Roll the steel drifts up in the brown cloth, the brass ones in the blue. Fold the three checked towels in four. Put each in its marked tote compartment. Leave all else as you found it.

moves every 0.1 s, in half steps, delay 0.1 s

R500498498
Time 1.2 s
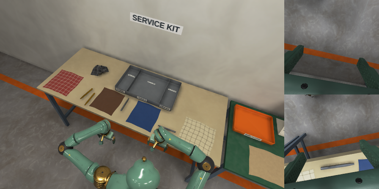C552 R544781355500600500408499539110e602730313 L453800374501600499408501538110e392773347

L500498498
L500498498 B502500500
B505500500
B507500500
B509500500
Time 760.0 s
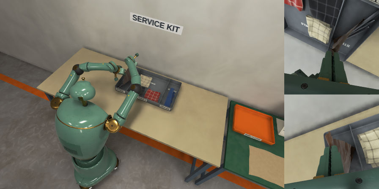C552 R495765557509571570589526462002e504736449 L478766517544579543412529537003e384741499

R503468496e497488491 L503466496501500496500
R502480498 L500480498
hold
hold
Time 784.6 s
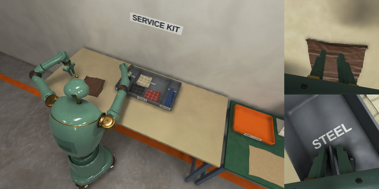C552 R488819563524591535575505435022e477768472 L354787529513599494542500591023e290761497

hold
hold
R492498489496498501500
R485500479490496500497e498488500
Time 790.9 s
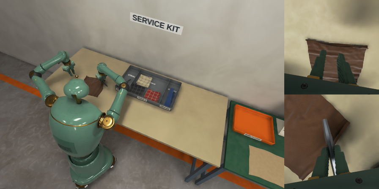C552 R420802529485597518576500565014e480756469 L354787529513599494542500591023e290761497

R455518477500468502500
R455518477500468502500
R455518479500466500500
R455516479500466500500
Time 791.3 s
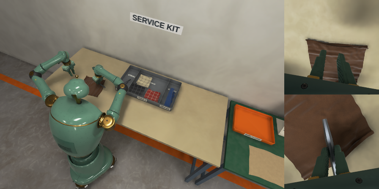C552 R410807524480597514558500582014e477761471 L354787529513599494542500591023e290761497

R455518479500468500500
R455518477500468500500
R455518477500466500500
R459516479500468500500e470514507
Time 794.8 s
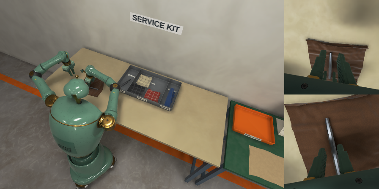C552 R390809520476597505524500597024e460766475 L354787529513599494542500591023e290761497

R554482517502534500500e542482492
R552484516500534500500e536482491
R552484518500534498500
R552484516500532498500
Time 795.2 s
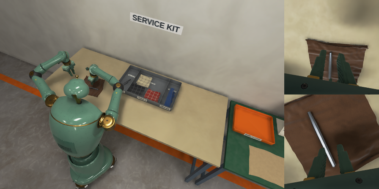C552 R401805523478597511546500589024e468762473 L354787529513599494542500591023e290761497

R552484516500532500500
R552484516500534500500
R552484516500534500500
R552484516500532500500
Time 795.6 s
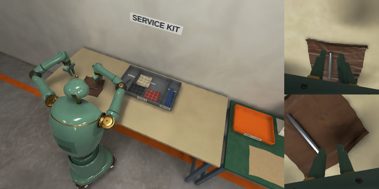C552 R412802527482597516567500575024e475758471 L354787529513599494542500591023e290761497

R552484516500532498500
R552484516500534498500
R552484516500534500500
R552486516500534500500
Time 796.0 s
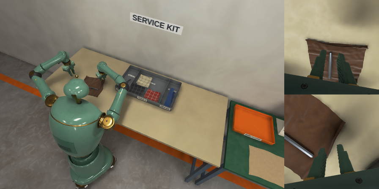C552 R423799531487597520583500555024e480755468 L354787529513599494542500591023e290761497

R550492516500534498500e512482490
R548496514502532498500e514484490
R546500513502532498500e513492492
R549500512500534500500e511490492
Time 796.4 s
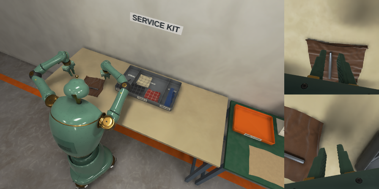C552 R434798534492597523594500533024e483752466 L354787529513599494542500591023e290761497

R547500511500534500500
R546500513500534498500
R546500513500534498500
R546500513500534500500
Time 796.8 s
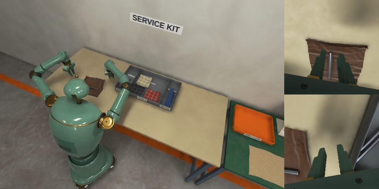C552 R445798537498597524600500507024e485750464 L354787529513599494542500591023e290761497

R549500512502534500500
R547500511502534498500
R547500511500534498500
R544500513500532500500
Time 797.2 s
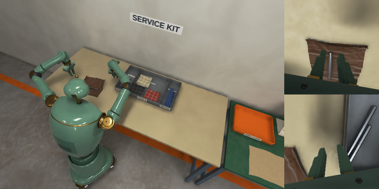C552 R455798540504597524598500481024e487750464 L354787529513599494542500591023e290761497

R546500513500532500500
R547502511500534498500
R545502511500534498500
R547500511502534498500
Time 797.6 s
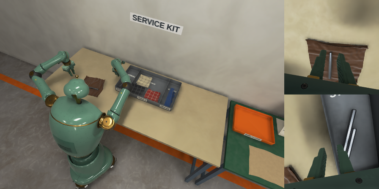C552 R466799543510597522590500457024e486750464 L354787529513599494542500591023e290761497

R547500511502534500500
R547500511500534500500e483504507
R545500511500534498500e478504509
R543502511500530498500
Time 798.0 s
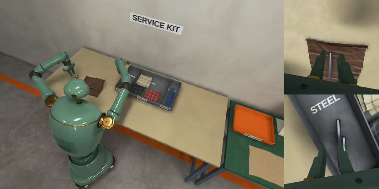C552 R476800546515597518576500435024e483751466 L354787529513599494542500591023e290761497

R529522507500518500500
R516544502
R510554502
R508552501
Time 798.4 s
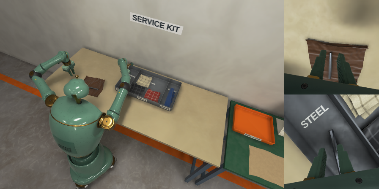C552 R483805548518597515566500425024e482755468 L354787529513599494542500591023e290761497

R504530501
hold
hold
hold
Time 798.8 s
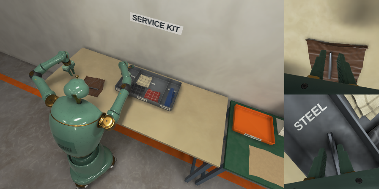C552 R484812548518597516566500425024e483759468 L354787529513599494542500591023e290761497

hold
R500508500
R500518498
R502522498
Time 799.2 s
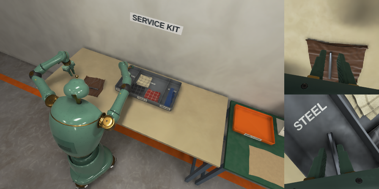C552 R484813548518597516566500425024e483759468 L354787529513599494542500591023e290761497

R502522498
R502520498
R502518500e500504500
R500512500
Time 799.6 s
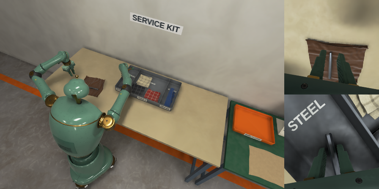C552 R484818548518597516566500425024e484762468 L354787529513599494542500591023e290761497

hold
R500498498
R500498498500500500493
hold
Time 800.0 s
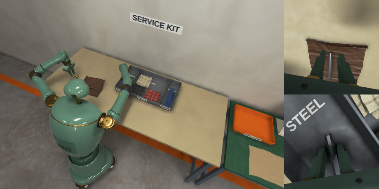C552 R484819548518597516566500425024e484762468 L354787529513599494542500591023e290761497

hold
hold
R500498498502500500495
hold
hold
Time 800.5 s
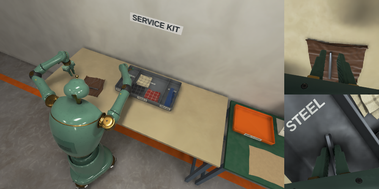C552 R484819548518597516566500425014e485762468 L354787529513599494542500591023e290761497

hold
R500498500500500498493
hold
R500500498500500500493
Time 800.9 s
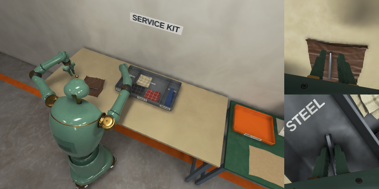C552 R484819548518597516566500425014e485761468 L354787529513599494542500591023e290761497

R500500498
hold
hold
R500494500
R500488500
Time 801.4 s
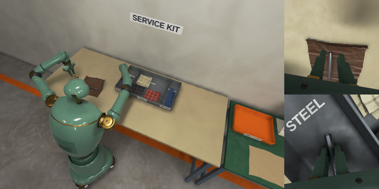C552 R484819548518597516566500425014e485762468 L354787529513599494542500591023e290761497

R502480500
R502476500
R500476498
R500478498
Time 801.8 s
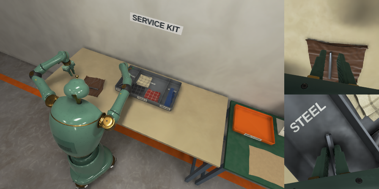C552 R485816549518597516566500425014e484761468 L354787529513599494542500591023e290761497

R502484498
R500492500
hold
hold
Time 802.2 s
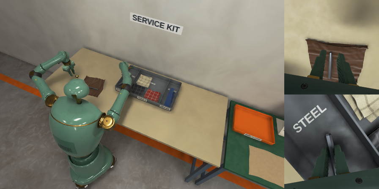C552 R485813549518597516566500425014e484759468 L354787529513599494542500591023e290761497

hold
R499478496
R497458495
R497450495
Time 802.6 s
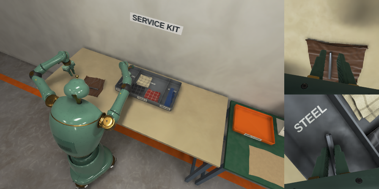C552 R485811549518597516566500425014e484759468 L354787529513599494542500591023e290761497

R497452495
R497452495
R493454495500498500500
R475470490498486500500e497478491
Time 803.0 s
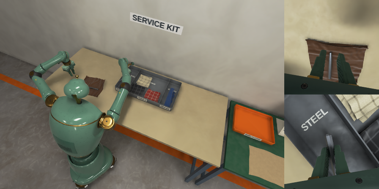C552 R484801548518597516566500425014e482755467 L354787529513599494542500591023e290761497

R457488487498474500500e508478487
R448496486500468502500
R446498485500466502500
R448496486500466502500
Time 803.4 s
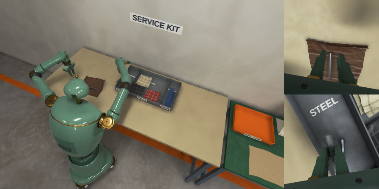C552 R475798546515597519580500440014e484750465 L354787529513599494542500591023e290761497

R446498485500466502500
R446498485498466500500
R446498485498466500500
R446496485500466502500e498494500
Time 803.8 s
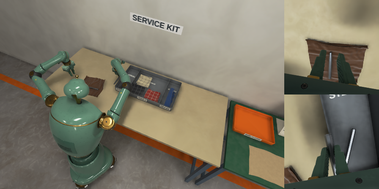C552 R463798543510597522593499462014e485749464 L354787529513599494542500591023e290761497

R448496486500466502500
R446496485500468502500
R446500485498468500500
R446498485500466500500
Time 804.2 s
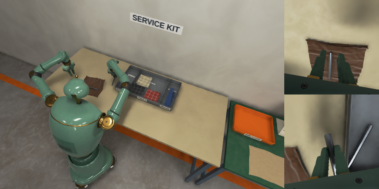C552 R451798540503597524599500487014e485749464 L354787529513599494542500591023e290761497

R446496485500466502500
R446496483500466502500
R446496483498466500500
R446498485498466500500
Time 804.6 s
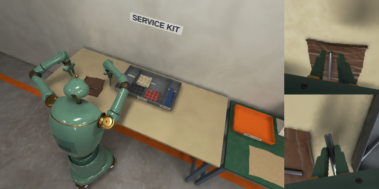C552 R439798537497597524599500513014e483750465 L354787529513599494542500591023e290761497

R446496485500466502500e483500507
R446496483500466502500
R446496483500468500500
R442506481500468500500
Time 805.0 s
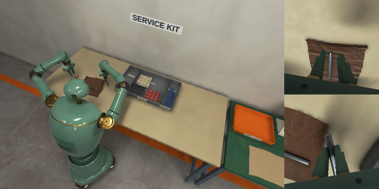C552 R428797534491597522593500538014e479751467 L354787529513599494542500591023e290761497

R445512477500470500500
R466508485500480500500
hold
hold
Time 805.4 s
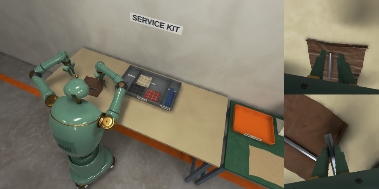C552 R418799531487597521584500554014e476754469 L354787529513599494542500591023e290761497

hold
R476506488500486500500
R449514476498472500500
R438516472498468500500
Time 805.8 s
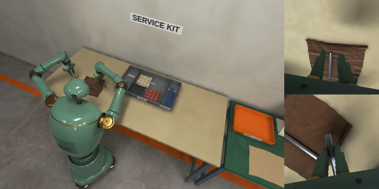C552 R415800530486597520580500560014e475754470 L354787529513599494542500591023e290761497

R439514474500468500500
R441516475500466500500
R442516473500466500500e468512509
R440514472500466502500
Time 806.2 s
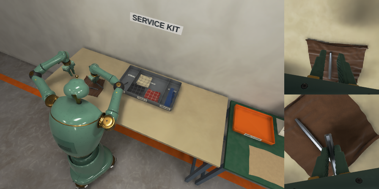C552 R402804524482597515563500578014e469759472 L354787529513599494542500591023e290761497

R440516472500466502500
R441516475500468500500
R441516475500468500500
R440516472500466500500
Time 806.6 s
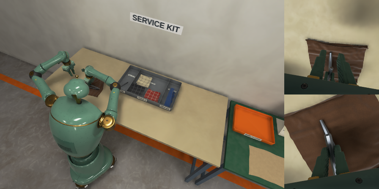C552 R388808519478597510541500591014e461762474 L354787529513599494542500591023e290761497

R445516475500468500500
R468518485500482500500
R491522494
R500524498
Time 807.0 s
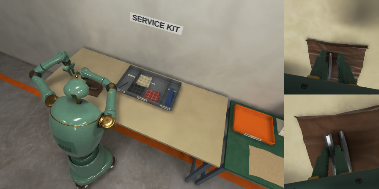C552 R379813515477597506524500597014e453767475 L354787529513599494542500591023e290761497

R502524500500500500500
R502518500e502506500
R502512500e502502500
R500508500e500502500
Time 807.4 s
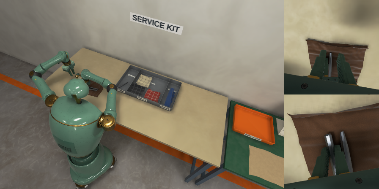C552 R379818515476597506524500597014e453770475 L354787529513599494542500591023e290761497

R500508498
R500504498
R500500498500500500509
hold
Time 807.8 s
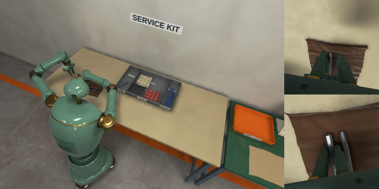C552 R379820515477597506524500597014e454771475 L354787529513599494542500591023e290761497

R500498498500500500510
R498498498500500500505
hold
hold
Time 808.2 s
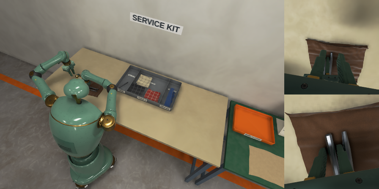C552 R379819515476597505524500597019e454771475 L354787529513599494542500591023e290761497

R502496498
R502480498
R504464499
R507456497
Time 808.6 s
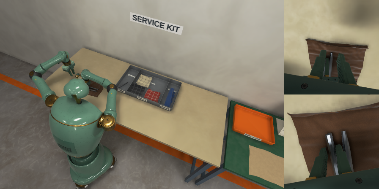C552 R379817515476597506524500597019e454770475 L354787529513599494542500591023e290761497

R505458497
R502474498
R500490498
hold
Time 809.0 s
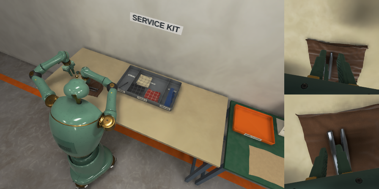C552 R380810515476597506524500597019e454766475 L354787529513599494542500591023e290761497

hold
R527490506500514500500
R552484514500528500500
R564482518500534500500
R562482518500534498503
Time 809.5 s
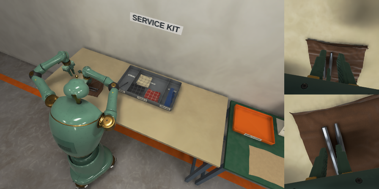C552 R386808517477597508534500594019e459764474 L354787529513599494542500591023e290761497

R562480518500534498500e544472489
R562480516500532500500e545472487
R562480516500532500500
R562482518500534500500
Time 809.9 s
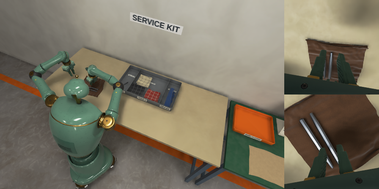C552 R400804520480597514556500583022e469759472 L354787529513599494542500591023e290761497

R562482518500534498500
R564480516500532498500
R562480516500532500500
R562480516500534500503
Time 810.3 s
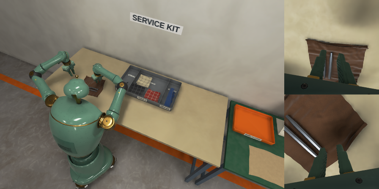C552 R413800524484597518575500566022e477755469 L354787529513599494542500591023e290761497

R562482516500534498500
R562482516500534498500
R553490510500532500500e521482485
R545496507500532500500e516482486
